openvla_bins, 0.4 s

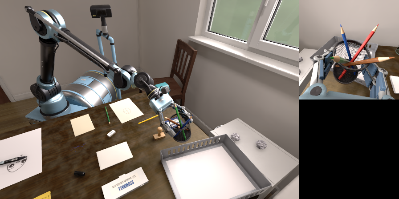R 125 110 638, 59 75 -28, -80 53 -28, 79. Camera 647, 1 -81 -59

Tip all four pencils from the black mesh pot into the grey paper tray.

197 157 101 153 177 112 148
